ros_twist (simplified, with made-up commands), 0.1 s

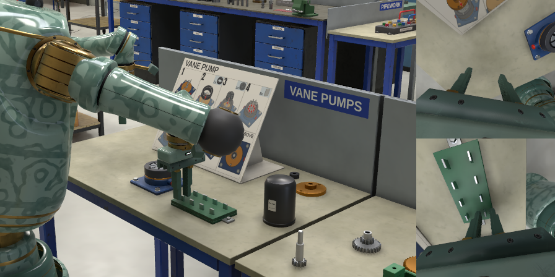R 412 -145 34, 0 0 -100, -98 -20 0, 19. L 428 221 131, 0 0 -100, -55 -84 0, 60. Base. Camera -284 -1441 659, 48 82 -31, 86 -51 0

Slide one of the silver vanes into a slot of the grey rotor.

right_twist: {linear: {x: 0.000, y: 0.000, z: 0.000}, angular: {x: 0.00, y: 0.00, z: 0.00}}
right_gripper: {position: 0.001}
left_twist: {linear: {x: 0.000, y: 0.000, z: 0.000}, angular: {x: 0.00, y: 0.00, z: 0.00}}
left_gripper: {position: 0.060}
cmd_vel: {linear: {x: 0.000, y: 0.000}, angular: {z: 0.00}}
